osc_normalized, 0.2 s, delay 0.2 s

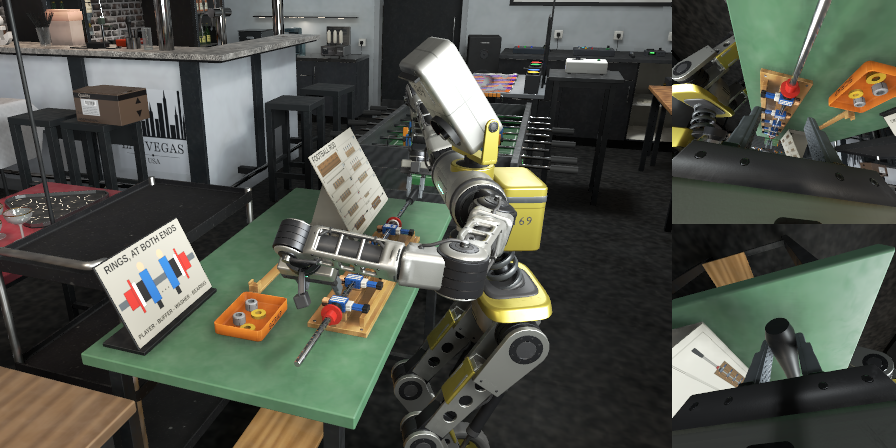R 78 -624 46, 11 33 -94, -94 35 1, 32. L 404 291 171, -22 -60 -77, 94 -35 0, 60. Base. Camera 391 1353 740, -1 -93 -38, -100 2 0

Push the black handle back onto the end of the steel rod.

[0.007, 0.035, -0.004, 0.000, 0.000, 0.000, 1.00, 0.000, 0.000, 0.000, 0.000, 0.000, 0.000, -0.10, 0.000, 0.000, 0.000]
